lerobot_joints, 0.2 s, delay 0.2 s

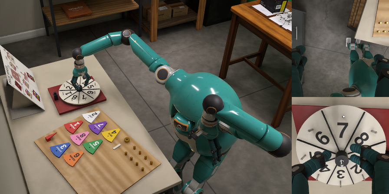R joints 65 114 -70 79 116 -71 -13, 362 -665 103, 2 -1 -100, 100 -10 2, 35, tips 0 -26 144, 12 26 146, -12 27 146. L joints 158 93 -92 108 -48 115 -35, 330 290 411, 0 0 -100, 0 -100 0, 126, tips 0 75 145, 12 -74 147, -12 -74 147. Torso joints 434. Base. Camera 1051 797 1426, -48 -58 -67, -79 62 3
{"right_j1.pos": 64.7, "right_j2.pos": 113.7, "right_j3.pos": -69.8, "right_j4.pos": 78.7, "right_j5.pos": 115.9, "right_j6.pos": -71.5, "right_j7.pos": -13.2, "right_grip.pos": 28, "right_thumb_x.pos": 0.0, "right_thumb_y.pos": -26.0, "right_thumb_z.pos": 144.4, "right_index_x.pos": 11.5, "right_index_y.pos": 26.2, "right_index_z.pos": 146.1, "right_middle_x.pos": -11.5, "right_middle_y.pos": 26.5, "right_middle_z.pos": 145.9, "left_j1.pos": 157.6, "left_j2.pos": 92.5, "left_j3.pos": -92.1, "left_j4.pos": 107.9, "left_j5.pos": -47.6, "left_j6.pos": 115.0, "left_j7.pos": -35.1, "left_grip.pos": 100, "left_thumb_x.pos": 0.0, "left_thumb_y.pos": 75.1, "left_thumb_z.pos": 145.4, "left_index_x.pos": 11.5, "left_index_y.pos": -74.0, "left_index_z.pos": 146.6, "left_middle_x.pos": -11.5, "left_middle_y.pos": -74.0, "left_middle_z.pos": 146.6, "t1.pos": 434.1, "forward.pos": 0.0, "left.pos": 0.0, "turn_left.pos": 0.0}

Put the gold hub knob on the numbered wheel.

{"right_j1.pos": 65.6, "right_j2.pos": 119.1, "right_j3.pos": -65.5, "right_j4.pos": 104.8, "right_j5.pos": 111.2, "right_j6.pos": -67.7, "right_j7.pos": -24.4, "right_grip.pos": 34, "right_thumb_x.pos": 0.0, "right_thumb_y.pos": -30.3, "right_thumb_z.pos": 146.0, "right_index_x.pos": 11.5, "right_index_y.pos": 29.3, "right_index_z.pos": 147.1, "right_middle_x.pos": -11.5, "right_middle_y.pos": 29.1, "right_middle_z.pos": 146.9, "left_j1.pos": 157.6, "left_j2.pos": 92.5, "left_j3.pos": -92.0, "left_j4.pos": 107.9, "left_j5.pos": -47.6, "left_j6.pos": 115.0, "left_j7.pos": -35.1, "left_grip.pos": 100, "left_thumb_x.pos": 0.0, "left_thumb_y.pos": 75.1, "left_thumb_z.pos": 145.4, "left_index_x.pos": 11.5, "left_index_y.pos": -74.0, "left_index_z.pos": 146.6, "left_middle_x.pos": -11.5, "left_middle_y.pos": -74.0, "left_middle_z.pos": 146.5, "t1.pos": 434.1, "forward.pos": 0.0, "left.pos": 0.0, "turn_left.pos": 0.0}
